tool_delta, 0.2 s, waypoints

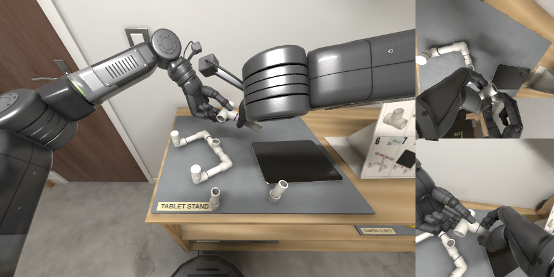R 98 237 310, -12 95 30, 53 -19 82, 20, tips 15 30 124, 23 65 125, 7 66 125, -10 43 56, -22 41 51. L 56 229 338, 85 21 -49, 11 -97 -23, 17, tips 15 -30 124, 24 -62 125, 6 -63 126, -10 -42 56, -22 -42 51. Base. Head 0 35. Camera 409, 0 71 71, 100 0 0

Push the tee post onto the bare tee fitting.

R500500500500500500516t500490500i500509500m500508500r500500503l500500502 L500500500500500500485t501480493i498510497m499513494r500499500l500500500 B500500500 E499501
